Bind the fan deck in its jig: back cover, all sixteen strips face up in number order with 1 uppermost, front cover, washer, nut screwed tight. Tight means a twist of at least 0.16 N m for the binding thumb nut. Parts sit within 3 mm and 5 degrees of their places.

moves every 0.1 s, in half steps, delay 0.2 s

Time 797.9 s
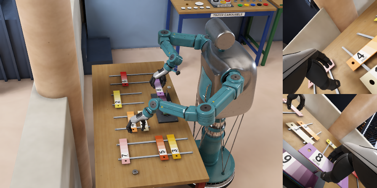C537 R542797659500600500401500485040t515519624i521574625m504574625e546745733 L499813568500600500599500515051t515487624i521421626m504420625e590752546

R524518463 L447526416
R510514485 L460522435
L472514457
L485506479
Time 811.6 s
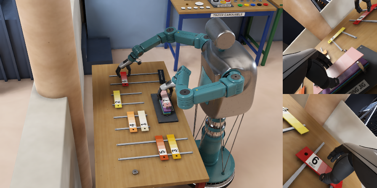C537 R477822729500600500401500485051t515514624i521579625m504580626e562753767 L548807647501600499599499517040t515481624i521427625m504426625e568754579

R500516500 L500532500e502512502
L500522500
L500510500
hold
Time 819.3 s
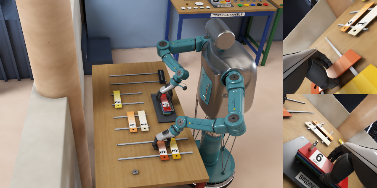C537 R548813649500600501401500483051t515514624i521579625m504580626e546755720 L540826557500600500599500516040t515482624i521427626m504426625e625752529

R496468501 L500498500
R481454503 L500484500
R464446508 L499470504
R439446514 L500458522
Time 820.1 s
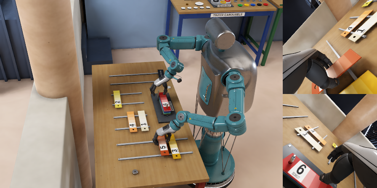C537 R531798653500600501401500483051t515514624i521580625m504580626e545745730 L541815565500600500599500516040t515482624i521428625m504426625e624749528

R399520524e503508519 L507448592
R401530523 L507448592
R403538523500502502500 L509450593
R403542521 L509456595
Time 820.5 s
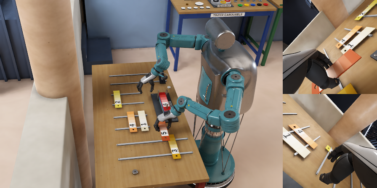C537 R509802658500600501401501483051t515514624i521580625m504580626e546747734 L542804585500600499599500516040t515482624i521428625m504426625e613747532

R403542521 L508464599e418488542
R405542521 L510478603e413490553
R405542521498500500500 L509492605e411496565
R408542520 L509500605e413502575
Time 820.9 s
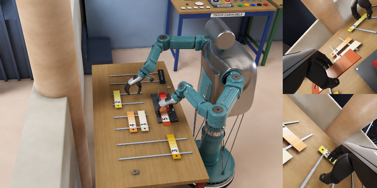C537 R491809662500600501401500484051t515514624i521580625m504580626e546751731 L544796603500600499599500516040t515482624i521428625m504426625e596745541

R412540518 L509502605e418504584
R431532513 L509500607e422506593
R454522509 L509500607e432506598
R479512503 L509504605e443506602
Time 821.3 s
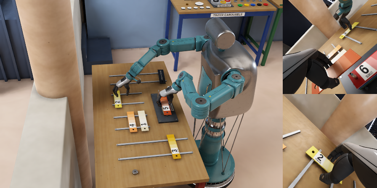C537 R471818667501600500401501484051t515514624i521580625m504580626e546756721 L546796628500600499599500516040t515482624i521428625m504426625e578746559

R494502501 L511508597e456508598
L509514570502502500500
L504518541
L500514514
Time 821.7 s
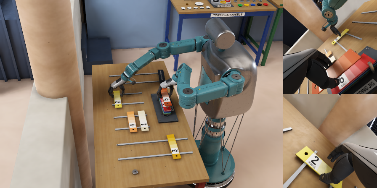C537 R468819667500600500401500484051t515514624i521580625m504580626e546757718 L548798648500600499599500515040t515482624i521428625m504426625e568748578

L501504504
hold
hold
L496504499498496500500
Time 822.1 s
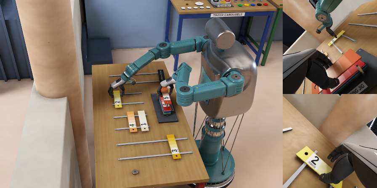C537 R468819667500600500401500484051t515514624i521580625m504580626e546757718 L549799650500600500599500515040t515482624i521428625m504426625e568749580

L494510499496494499500
L496516501496494499500
L498518502
L500520500t502483497
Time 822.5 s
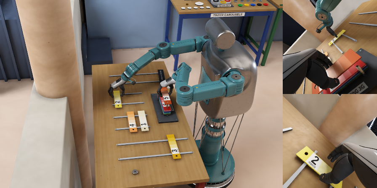C537 R468819667500600500401500484051t515514624i521580625m504580626e546757718 L548801650500600498598500518040t515482624i521428625m504426625e567750582

L500518500
L500512500
hold
hold
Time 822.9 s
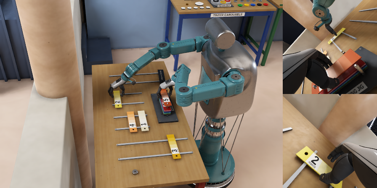C537 R468819667500600500401500484051t515514624i521580625m504580626e546757718 L548805650500600498598500518040t515482624i521428625m504426625e567752582

hold
L500496498502500500500
L498492498
L498494498504500501500
L500500500
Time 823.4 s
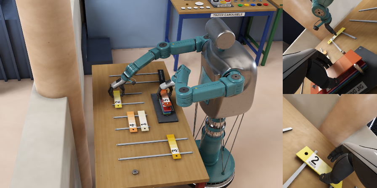C537 R468819667500600500401500484051t515514624i521580625m504580626e546757718 L548804649500600499598500518040t515482624i521428625m504426625e567752582

L500506500
L500508502
L500506500
hold
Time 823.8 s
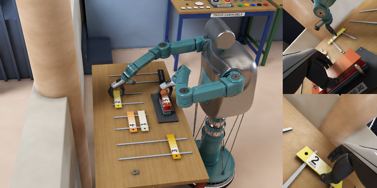C537 R468819667500600500401500484051t515514624i521580625m504580626e546757718 L548805649500600500598500518040t515482624i521428625m504426625e568752581

hold
hold
L500516502498500500500
L500532502496502499500
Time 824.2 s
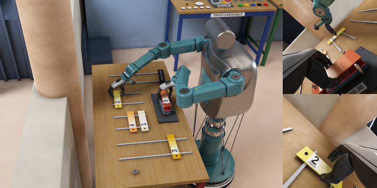C537 R468819667500600500401500484051t515514624i521580625m504580626e546757718 L548805649500600500598500518040t515482624i521428625m504426625e568753581

L500536500496502499500e499510508
L500528500
R500500500 L500514500
hold
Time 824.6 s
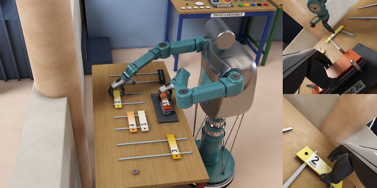C537 R468819667500600500401500484051t515514624i521580625m504580626e546757718 L548812650500600498598500517040t515482624i521428625m504426625e568755582

L500502500
hold
Lt502487498i500508499m500504499
Lt501496500i500503500m500501500
Lt500501500i500499500m500499500
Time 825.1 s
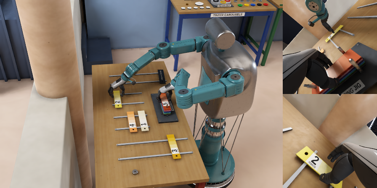C537 R468819667500600500401500484051t515514624i521580625m504580626e546757718 L548812650500600498598500517040t515482624i521428625m504427625e568755582

L500500500t500501500i500499500m500499500
Lt500502500i500498500m500498500
Lt500502500i500498500m500497500
Lt500504500i500495500m500495500
Lt500502500
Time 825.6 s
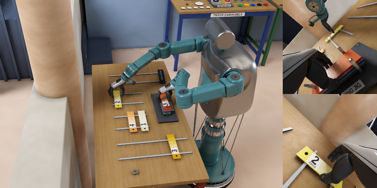C537 R468819667500600500401500484051t515514624i521580625m504580626e546757718 L548812650500600498598500517046t515485625i521425626m504424625e568755582

hold
hold
L500498500t500499500
L500486500
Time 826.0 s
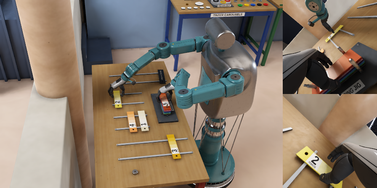C537 R468819667500600500401500484051t515514624i521580625m504580626e546757718 L548812650500600498598500517052t515487625i521421626m504420625e568755582

L496472497
L486458488
L471450477
L453444466
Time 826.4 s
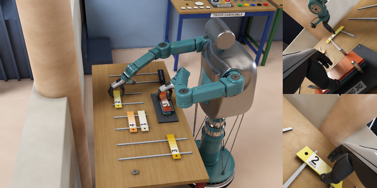C537 R468819667500600500401500484051t515514624i521580625m504580626e546757718 L546807649500600498598500518051t515486625i521421626m504420625e568753581

L438446456
L428466446e518470452
L422492441502502500500e520486453
L422518441e519504460
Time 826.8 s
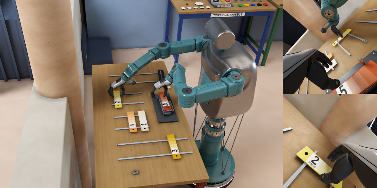C537 R468819667500600500401500484051t515514624i521580625m504580626e546757718 L532797638500600498598500517051t515486625i521421626m504420625e570746572

L424538443e515518472
L426546446e514522478
L428550446e510524485
L430550446502502500500e508524491
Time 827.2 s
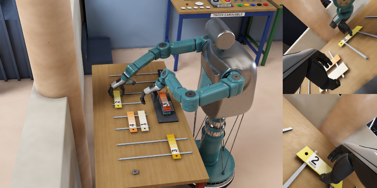C537 R468819667500600500401500484051t515514624i521580625m504580626e546757719 L518803628501600499599500517051t515486625i521421626m504420625e573748566

L427550448e505524497
L429550448e501524504
L435546451e498524510
L449536463e498518510
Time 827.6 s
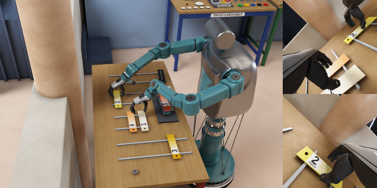C537 R468819667500600500401500484051t515514624i521580625m504580626e546757718 L501815615501600500599499516051t515486625i521421626m504420625e574753565

L465524476
L483514489
hold
hold
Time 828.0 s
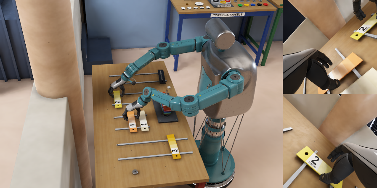C537 R468819667500600500401500484051t515514624i521580625m504580626e546757718 L495819610501600500599499516051t515486625i521421626m504420625e574756567

hold
L502514502
L501526504
L501530504
L500526502
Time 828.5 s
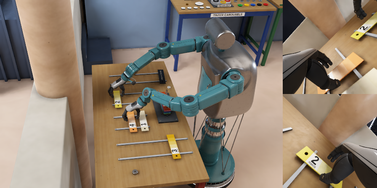C537 R468819667500600500401500484051t515514624i521580625m504580626e546757718 L495822611501600500599499516051t515486625i521421626m504420625e574757568

L500518500
hold
hold
hold
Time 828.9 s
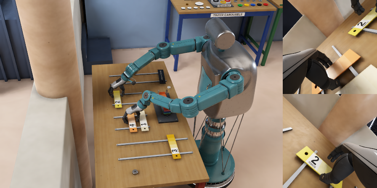C537 R468819667500600500401500484051t515514624i521580625m504580626e546757718 L495825611501600500599500516051t515486625i521421626m504420625e574760569

Lt500495500i500505500m500505500
hold
Lt500495500i500506500m500505500
Lt500496500i500506500m500505500
Lt500499500i500502500m500501500
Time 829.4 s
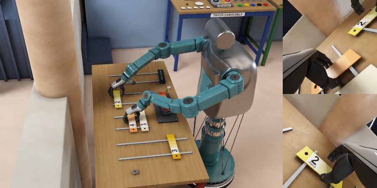C537 R468819667500600500401500484051t515514624i521580625m504580626e546757718 L495825611501600500599500516043t515483625i521425626m504424626e574760569

Lt500493499i499504499m500502499
Lt501486497i499507498m500503498
Lt501483497i499510498m500505499
Li500510498
Lt501484497i500512498m500506499
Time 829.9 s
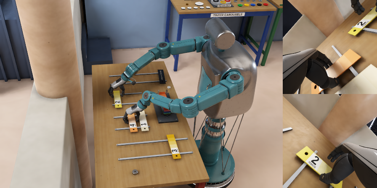C537 R468819667500600500401500484051t515514624i521580625m504580626e546757718 L495825611501600500599500516040t515481624i521426625m504425625e574760569

L500490500
L502474500
L513460510
L533452523e505472483
